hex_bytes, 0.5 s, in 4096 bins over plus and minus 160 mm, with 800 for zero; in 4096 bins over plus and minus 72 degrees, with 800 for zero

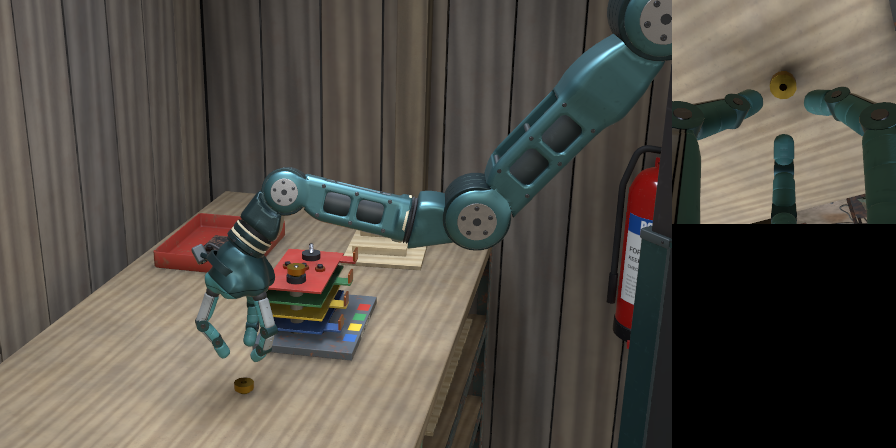R -139 629 1214, 0 100 0, 96 0 29, 39, tips 0 -28 152, 24 14 152, -24 14 152. Base. Camera 1555, 0 34 94, 100 0 0

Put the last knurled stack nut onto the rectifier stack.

7FB7F88DB800800800BC4800800800800800800800800800800800800
